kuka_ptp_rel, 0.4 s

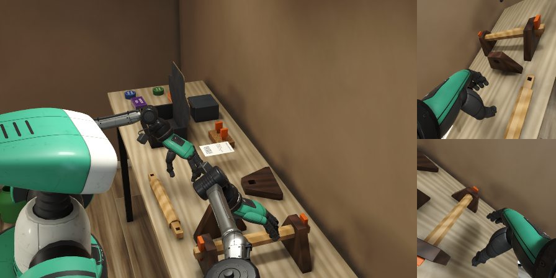R joints 113 25 -95 109 -114 84 -94, 492 20 203, 0 -1 -100, 100 0 0, 96, tips 15 -12 123, 21 106 124, 4 106 125, -13 107 122, -28 104 102. L joints -38 74 53 113 99 -65 -27, 427 405 146, 1 -1 -100, -82 58 -1, 57, tips 15 -13 124, 21 -84 125, 4 -86 125, -12 -85 122, -28 -86 109. Torso joints 224. Base. Camera 111 -814 1022, 27 82 -51, 95 -31 0

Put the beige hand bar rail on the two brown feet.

L: PTP_REL {A1 -2.60, A2 -13.25, A3 6.24, A4 4.25, A5 -15.09, A6 -1.86, A7 15.85}
L: GRIP(58.5)
L: SET_thumb({thumb_x 0.0, thumb_y 3.0, thumb_z 0.0})
L: SET_index({index_x 0.0, index_y 1.1, index_z 0.0})
